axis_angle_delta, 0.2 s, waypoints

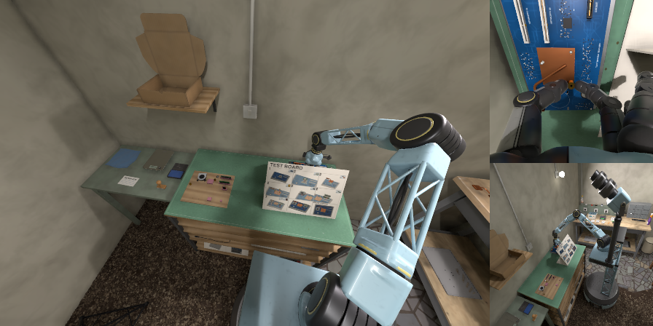R 809 -5 886, 0 1 -100, -100 -5 0, 12, tips 0 -19 176, 30 118 163, 0 16 178, -30 118 163. Base. Head 15 48. Camera 16 224 1741, 65 17 -74, 26 -97 0

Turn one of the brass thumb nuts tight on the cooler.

position: 0.0 0.1 0.0; rotation: -0.01 0.04 -1.00 13.5; gripper: 0.0; thumb: 0.0 0.3 -0.1; index: 0.0 -0.6 0.5; middle: 0.0 -0.6 -0.2; ring: 0.0 -0.8 0.6
